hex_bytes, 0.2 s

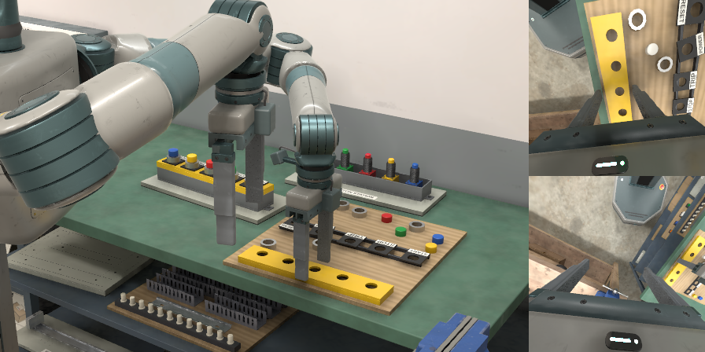R -34 509 1099, 0 100 0, 25 0 97, 128. L 88 783 1465, 0 100 0, 54 0 84, 72. Base. Camera 820, 0 38 92, 100 0 0

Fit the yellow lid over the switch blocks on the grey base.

8008008008008008000007FE8048638008008006F4800800800
